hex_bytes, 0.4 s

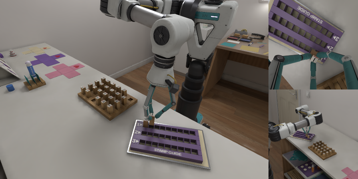R 71 393 416, -7 100 0, -97 -7 22, 16, tips 0 -12 199, 14 9 199, -13 7 200. Base. Camera 477, 0 56 83, 100 0 0

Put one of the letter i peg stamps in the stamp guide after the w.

7FB7F390A800800800FF3800800800800800800800800800800800800
